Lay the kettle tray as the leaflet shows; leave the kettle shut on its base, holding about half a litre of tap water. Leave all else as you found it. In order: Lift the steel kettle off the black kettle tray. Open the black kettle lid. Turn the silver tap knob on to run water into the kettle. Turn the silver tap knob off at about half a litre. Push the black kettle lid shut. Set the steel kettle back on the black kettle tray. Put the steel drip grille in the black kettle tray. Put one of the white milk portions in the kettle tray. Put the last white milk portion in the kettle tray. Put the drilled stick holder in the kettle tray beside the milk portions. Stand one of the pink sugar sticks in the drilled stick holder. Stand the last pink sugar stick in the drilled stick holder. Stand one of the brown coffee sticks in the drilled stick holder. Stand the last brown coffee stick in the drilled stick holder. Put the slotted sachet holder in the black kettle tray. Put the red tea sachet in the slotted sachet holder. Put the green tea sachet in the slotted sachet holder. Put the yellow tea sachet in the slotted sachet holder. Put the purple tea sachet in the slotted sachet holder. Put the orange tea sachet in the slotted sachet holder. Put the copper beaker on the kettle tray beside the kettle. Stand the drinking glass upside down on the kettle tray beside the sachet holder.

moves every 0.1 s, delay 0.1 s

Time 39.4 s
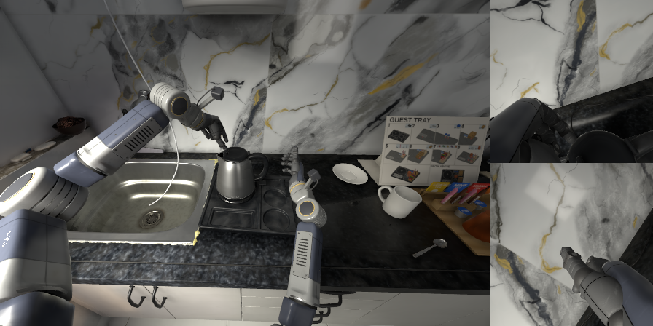C538 R528599384429496571571503571000t564596580i523581605m505584611r487578606l468568591e521633261 L481581382544590501502500400021t515479625i516429625m506456575r490460566l479461560e405566306

R503486503502501500500e512502508
R503485503503501500500e514502508
R503485503e515503509
R502485503502500500500e517503509
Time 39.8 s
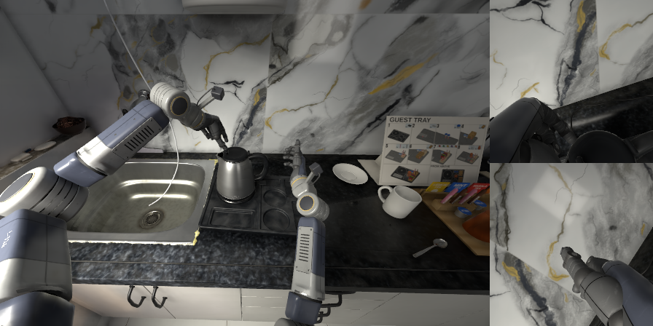C538 R529593386430494571571500570000t564596580i523581605m505584611r487578606l468568591e526634264 L481581382544590501502500400021t515479625i516429625m506456575r490460566l479461560e405566306

R501486503502500500500e519503508
R500488502502500500500e521503507
R500492501502500499500e522503505
R499495501e523503504
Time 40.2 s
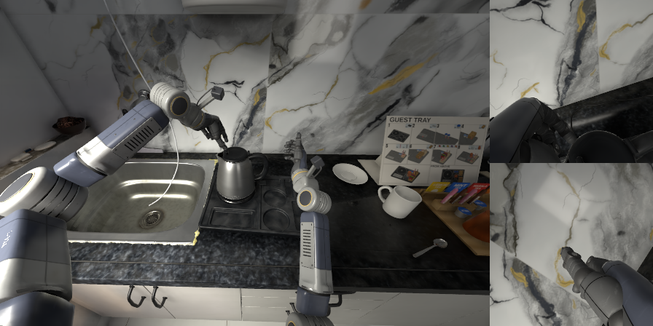C538 R530588387430492571571498570000t564596580i523581605m505584611r487578606l468568591e534636267 L481581382544590501502500400021t515479625i516429625m506456575r490460566l479461560e405566306

R498497500501499500500e523503503
R497501499500499500500e523503502
R496505498499499499500e522502500
R496507498499498500500e521502499
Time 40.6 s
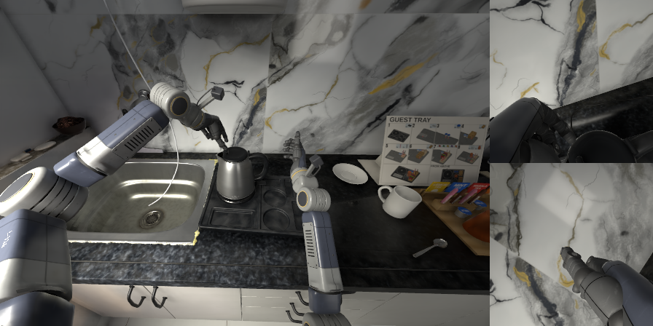C538 R528587387429492570571497571000t564596580i523581605m505584611r487578606l468568591e544637268 L481581382544590501502500400021t515479625i516429625m506456575r490460566l479461560e405566306

R495510497499498500500e520501498
R495512497498499500500e519501496
R496513496498499500500e517501496
R496514496498498501500e515501496
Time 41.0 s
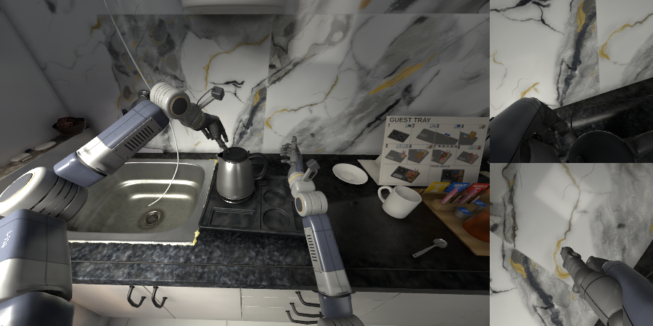C538 R526592387428494569569499572000t564596580i523581605m505584611r487578606l468568591e553638267 L481581382544590501502500400021t515479625i516429625m506456575r490460566l479461560e405566306

R496514495498498501500e513501496
R496512495498499501500e512500496
R497511496498499500500e510500497
R497509496498499500500e507500498
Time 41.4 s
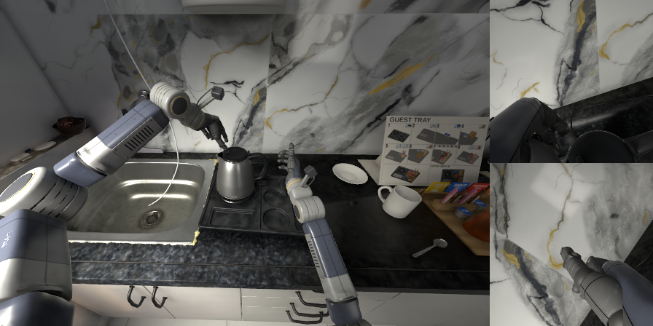C538 R524598385427495568568502574000t564596580i523581605m505584611r487578606l468568591e559639264 L481581382544590501502500400021t515479625i516429625m506456575r490460566l479461560e405566306

R498507497e505500498
R499504498499500501500e504499499
Re502499500
hold
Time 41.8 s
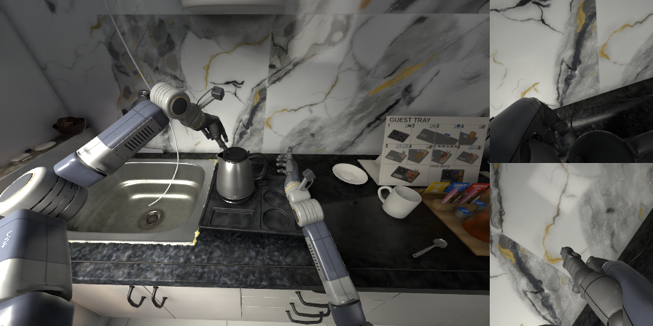C538 R524602384426496567567504574000t564596580i523581605m505584611r487578606l468568591e561639263 L481581382544590501502500400021t515479625i516429625m506456575r490460566l479461560e405566306

hold
hold
hold
R500499498
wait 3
R490501501500499499500 L497502496500497500500
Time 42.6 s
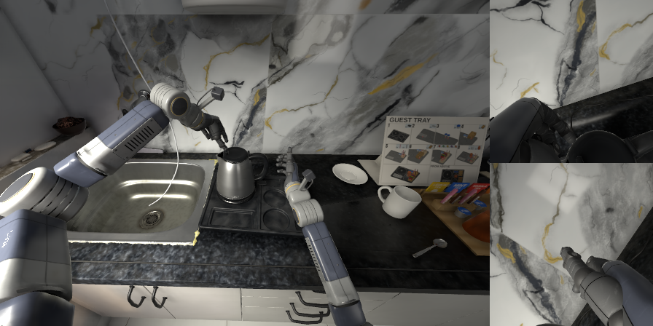C538 R524602384426496567567504574000t564596580i523581605m505584611r487578606l468568591e561639263 L481581382544590501502500400021t515479625i516429625m506456575r490460566l479461560e405566306

R480503504 L493505494500495500500
R475502505 L494504495500496500500
R475501505
R477500505
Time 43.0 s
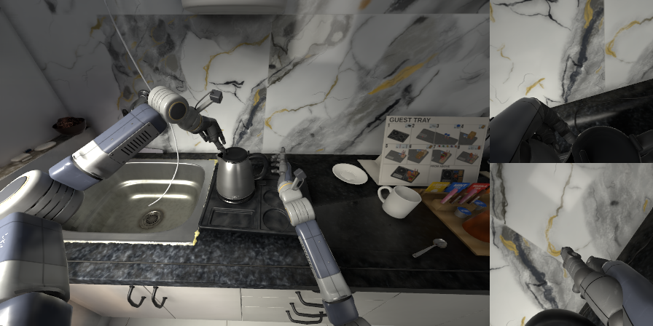C538 R516603386425497567566504575000t564596580i523581605m505584611r487578606l468568591e558638265 L479582381544590503507500400021t515479625i516429625m506456575r490460566l479461560e403567305

R480499504
R484498503
R489498502l501500500
R494499500
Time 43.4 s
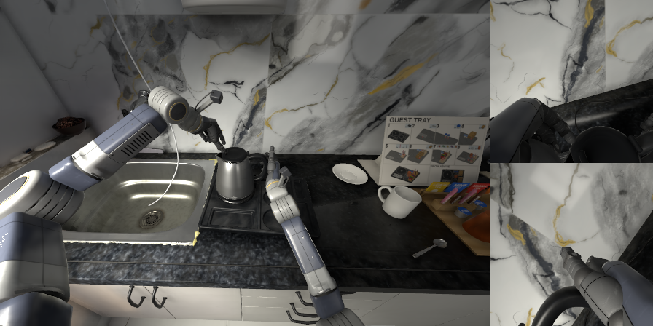C538 R507603388425497567566504575000t564596580i523581605m505584611r487578606l468568591e553637268 L479582381543590503507500400021t515479625i516429625m506456575r490460566l479461560e403567304

hold
hold
hold
hold
Ri500489494m500487493r501488494l501491495 L501503499500501500500
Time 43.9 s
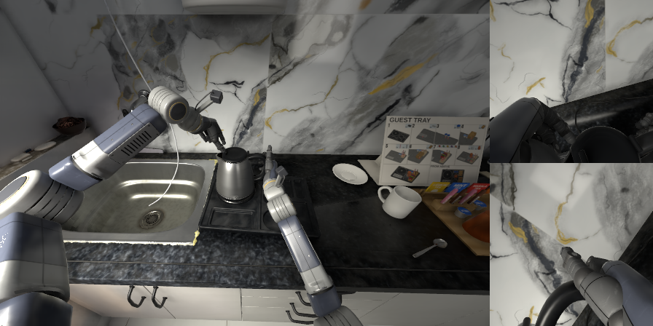C538 R506603388426497567567504575000t564596580i523581605m505584611r487578606l469569591e552637269 L479582381543590503507500400021t515479625i516429625m506456575r490460566l479461560e403567304

Ri500487492m500485492r501486492l501489493 L502507499
Ri499488492m500487492r501487492l501490493
Ri499490491m500489490r500489490l501492492 L501501499
Ri500491491m500490490r500491490l500501501
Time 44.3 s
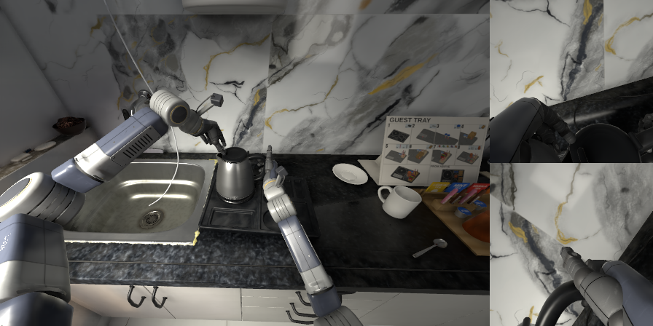C538 R506603388426497567567504575000t564596580i523568597m505570603r488565598l470558584e552637269 L479584381543590502506500400021t515479625i516429625m506456575r490460566l479461560e403568304

Ri500492490m500491489r500492489
Ri500494490m500493489r500494489
Ri500494490m500493489r501494489
Ri500494489m500493488r500494489
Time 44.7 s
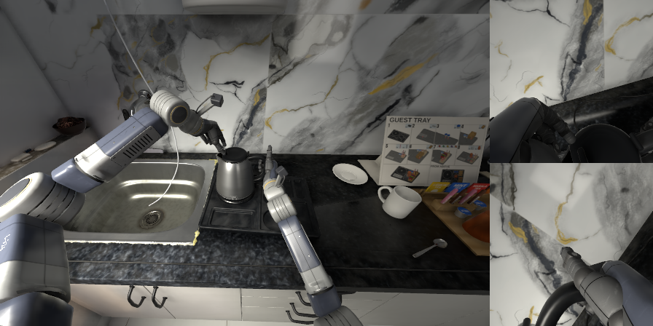C538 R506603388426497567567504575000t564596580i522557585m505558589r488553584l470559585e552637269 L479584381543590502506500400021t515479625i516429625m506456575r490460566l479461560e403568305

Ri500501501m500493488r500494488
Ri500501502m500495490r500496490l500498499
Ri500500499m501500500r500501500l500498498
Ri500499498m500500499r500500499l500498498
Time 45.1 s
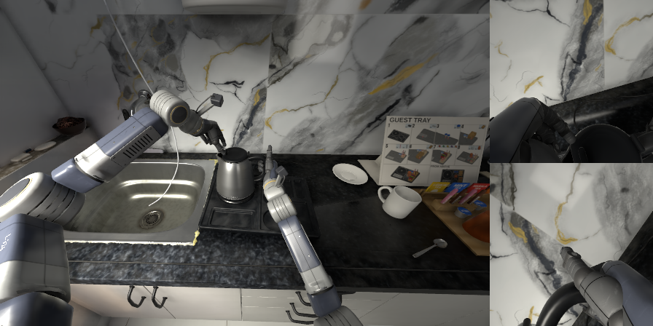C538 R506603388426497567567504575000t564595580i522554581m505549574r488546569l470558585e552637269 L479584381544590502506500400021t515479625i516429625m506456575r490460566l479461560e403568304

Ri500499498l500498498
Ri500499497r500500498l500497498
Rm500500498r500500498l500498497
Ri500499497m500500497r500500497l500498498
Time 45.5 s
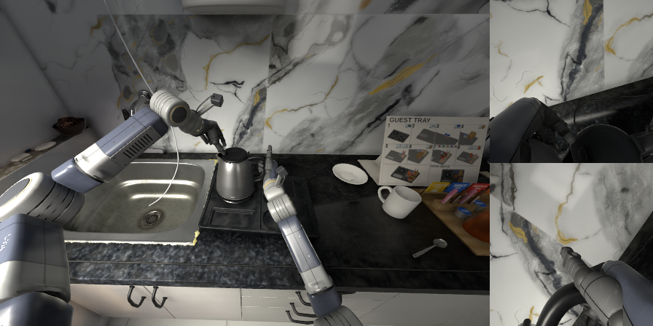C538 R506603388426497567567504575000t564595580i522553578m505549573r488546569l470555582e552637269 L479584381544590502506500400021t515479625i516429625m506456575r490460566l479461560e403568305

Ri500499497m500500497
Ri500499497m500500497r500500497l500499499
Ri500499497m500500497l501499499
Ri500499497m500500497r500500497l501499499 L501500499500501500500t500495500i500504500
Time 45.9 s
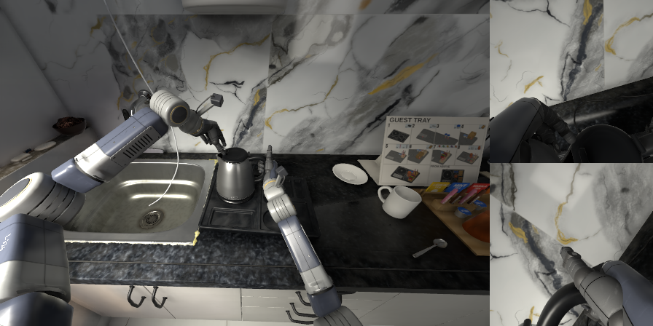C538 R506603388426497567567504575000t565595580i522552576m505549570r488546567l470553580e552637269 L479584381544590502506500400021t515479625i516429625m506456575r490460566l479461560e403568304

Ri500499497m500500497l500499499 L503503499500502500500t500494500i500505500
Ri500499497m500500497l500499499 L505506499500503500500i500505500
Ri500499497m500500497r500500497l500499499 L505508499500503500500t500495500i500505500
Ri500499497m500500497l500499499 L504507499499503500500t499500500i500505500
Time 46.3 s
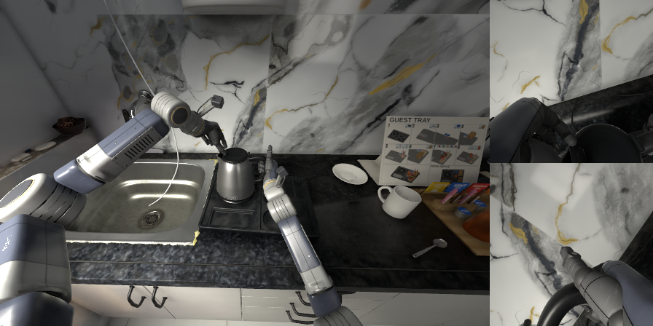C538 R506603388426496567567504574000t565595580i522551575m505548569r488546566l470552578e552637269 L480586381544590501503500400014t515474625i516433626m506456575r490460566l479461560e403569305

Ri500499497m500500497l500499499 L503504499i500505500
Rm500500498r500500498l500498498 L502502499500501500500t501484495i502515495m500500498r500500498l500500499
Ri500499496m500500496r500500497 Lt503468488i505529487m500500497r500500497l500500497
Lt505457479i508538478m500500497r500500497
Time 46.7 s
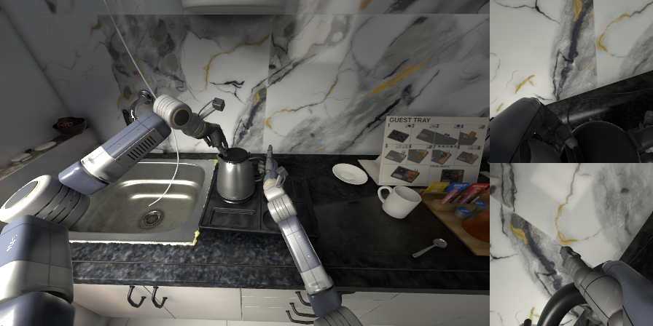C538 R506603389426496567567504575000t565595580i522550575m505547568r488545565l470551577e552637269 L481587381544590499500499400012t515473624i516436626m506456574r490460566l479461560e404571305

Rl500499498 Lm500500497r500500497l501500497
Rm500500496 Li508538478m500500497r500500497
Lm500500497r500500497l501499498
Rl500499498 Lm500500497r500500497l500500498
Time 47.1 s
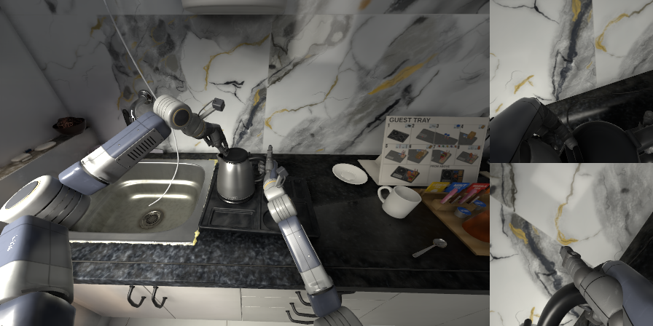C538 R506603389426496567566504575000t565595580i522550574m505546566r488545564l471549575e552637269 L481587381544590499500499400009t516471624i515437625m506456570r490460562l479461556e404571305

Rm500500496r500500497
Lm500500497r500499497l500500498
Rl500499498
L502497499500500504500m500500497l500499498
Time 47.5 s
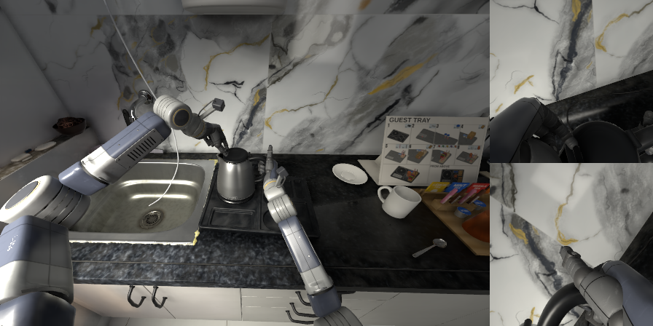C538 R506603389426496567567504575000t566595580i522550574m505546565r488544564l471548573e552637269 L481587381544590499500499400009t516471624i516437625m506456567r490460559l479460554e404571305

L504492499501500508500
Rm500501496l500499498 L508485499501500511500i508539478m500499498r500499499l500499499
Ri500499496 L511479498501500513500
Rr500500497 L515475496502500515500e526466511
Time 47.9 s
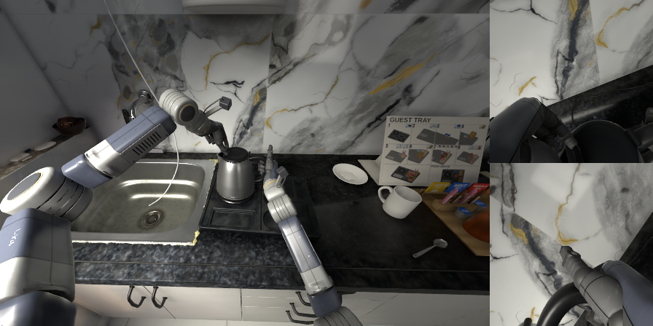C538 R506602388426496567566504575000t566595579i522550573m505545565r488544564l471547571e552637268 L482586381534594499500499400009t515470624i515437625m506456564r490459557l478459552e408565307

Rt499500501m500501496l500499498 L519476495501501516500m500500499r499499499l500499499e533463511
L522481497500501517500
L524485498500500517500
R499500500499500499500m500501496r500500497l500499498 L526488498500500517500
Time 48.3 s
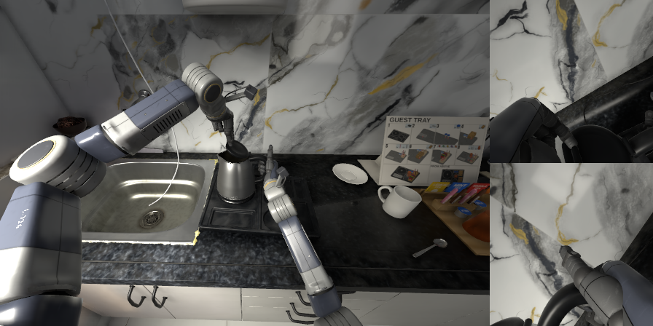C538 R506602388425496567566503575000t567595579i522549573m505545564r488544563l471546569e552637269 L487576381511599500500500400009t514470624i515436625m506455563r490458556l478458551e420551312

L527491498500501517500
L528494498500501517500
L528498498500500517500
Rl500500498 L527502499500500517500
